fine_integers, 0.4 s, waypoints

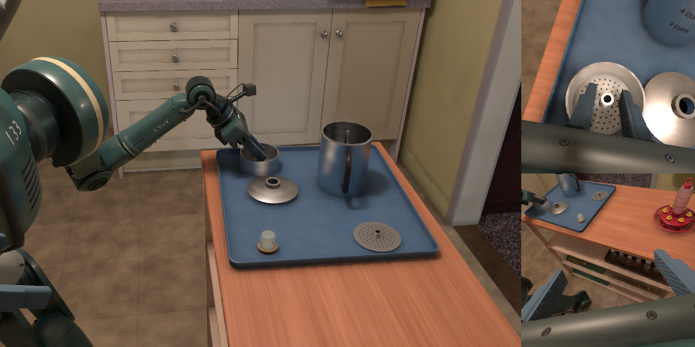R 306 -127 312, 37 76 -53, 92 -39 7, 110. L 239 635 47, 55 36 -75, 55 -83 0, 29. Camera 709 -419 705, -34 78 -53, 91 42 4
30621,-12735,31158,-19731,-13544,-11469,11000,23893,63489,4668,-26465,-7994,-9927,2900

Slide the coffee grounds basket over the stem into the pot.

30614,-12742,31160,-19741,-13534,-11476,11000,23891,63501,4464,-26462,-7999,-9929,0
